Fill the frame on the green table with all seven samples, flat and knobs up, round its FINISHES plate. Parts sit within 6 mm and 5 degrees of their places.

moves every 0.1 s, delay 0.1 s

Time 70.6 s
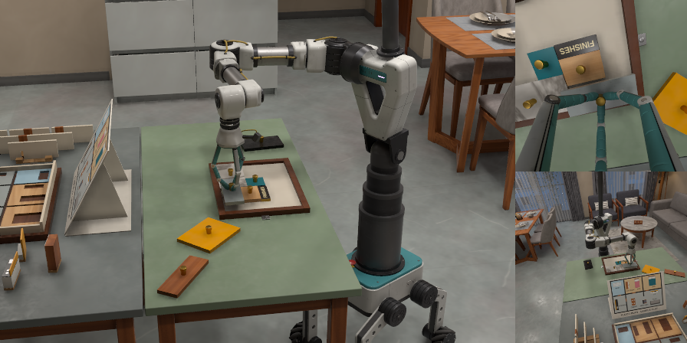C526 R477768769500600501443501418009t500488699i509505699m491505699e471691860

Rt500507498i490494496m509494497
Rt500506498i491494496m508495497
Ri492495497m507495497
Rt500505498i493495497m506496497
Ri494495497
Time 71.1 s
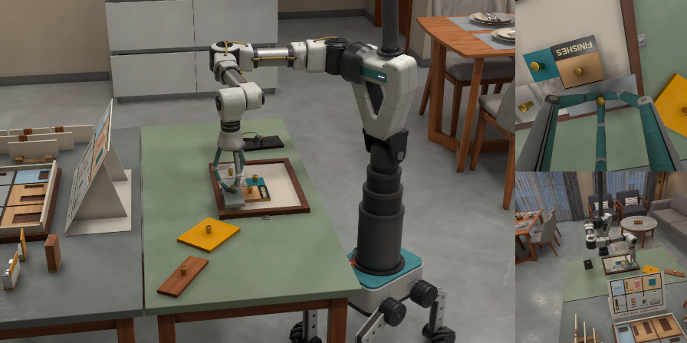C526 R477769769500600501443501418010t500488699i509505699m490505699e471691861

R501498500
Rt500507498i492494496m508495497
Rt500509497i489493495m510494496
Rt500510497i488493495m511493496
Rm511493495
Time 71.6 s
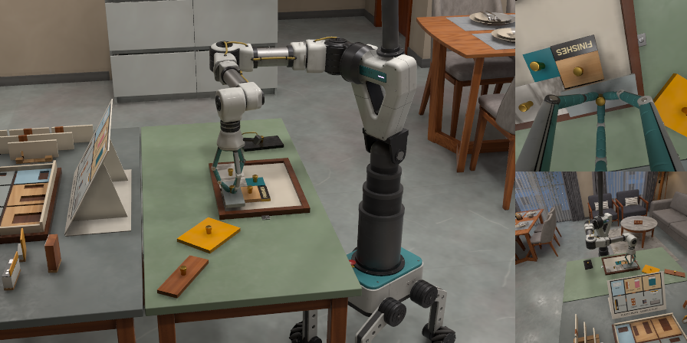C526 R477769769500600501443501418009t500488699i509505699m491505699e471691861

hold
hold
R501498500499500496500t500508497i489493495m510494496
R499499500498500492500
R497502500499500488500
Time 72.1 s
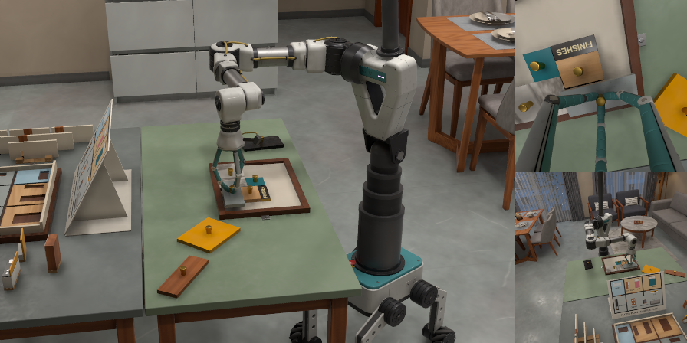C526 R477769769502600500443501418009t500488699i509505699m491505699e471691861

R496505500500500487500
R497506499501500489500t500509497i488492495m511493495
R499506499m511492495
R499503500t500510497
R498501500500500501500
